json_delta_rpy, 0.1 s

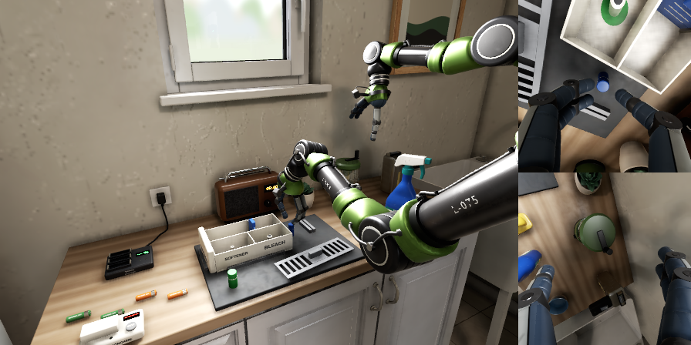R 817 -105 332, 38 5 -92, 92 -15 37, 126, tips 0 -75 146, 12 74 147, -12 74 147. L 727 231 83, 0 0 -100, 89 46 0, 26, tips 0 22 145, 12 -21 147, -12 -21 147. Camera 5 574 533, 89 -30 -35, -33 -94 -5

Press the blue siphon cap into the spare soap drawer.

{"left": {"position": {"x": -0.1, "y": -0.2, "z": -6.6}}}
